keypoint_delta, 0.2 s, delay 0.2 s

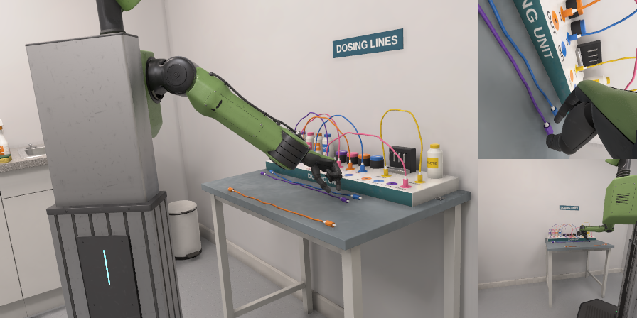R 275 377 1269, 24 75 -61, 92 2 38, 11, tips 15 28 124, 15 65 125, 6 43 74, -10 40 66. Base. Camera 1220, -2 19 98, 100 9 0

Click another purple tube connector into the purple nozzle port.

R520506490509501504501499500t500500500i500500500m500500500r500500500 B500500500
